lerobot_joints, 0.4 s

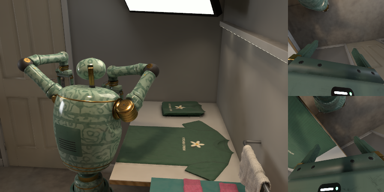R joints 134 9 -96 110 150 -95 125, 348 24 1058, 0 0 -100, 0 100 0, 110. L joints 32 131 -11 116 163 -104 45, 331 440 1122, 0 0 -100, 0 100 0, 110. Torso joints 258. Base. Camera -1091 -989 1708, 83 45 -33, 47 -88 -1
{"right_j1.pos": 134.1, "right_j2.pos": 9.1, "right_j3.pos": -96.0, "right_j4.pos": 109.9, "right_j5.pos": 149.5, "right_j6.pos": -95.1, "right_j7.pos": 124.7, "right_grip.pos": 100, "left_j1.pos": 32.2, "left_j2.pos": 130.6, "left_j3.pos": -11.1, "left_j4.pos": 116.1, "left_j5.pos": 162.5, "left_j6.pos": -103.7, "left_j7.pos": 45.4, "left_grip.pos": 100, "t1.pos": 258.4, "forward.pos": 0.0, "left.pos": 0.0, "turn_left.pos": 0.0}

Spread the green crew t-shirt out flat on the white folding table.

{"right_j1.pos": 134.4, "right_j2.pos": 13.0, "right_j3.pos": -97.5, "right_j4.pos": 112.3, "right_j5.pos": 148.5, "right_j6.pos": -94.9, "right_j7.pos": 125.3, "right_grip.pos": 95, "left_j1.pos": 32.1, "left_j2.pos": 130.7, "left_j3.pos": -10.9, "left_j4.pos": 116.1, "left_j5.pos": 162.5, "left_j6.pos": -103.7, "left_j7.pos": 45.5, "left_grip.pos": 100, "t1.pos": 258.4, "forward.pos": 0.0, "left.pos": 0.0, "turn_left.pos": 0.0}
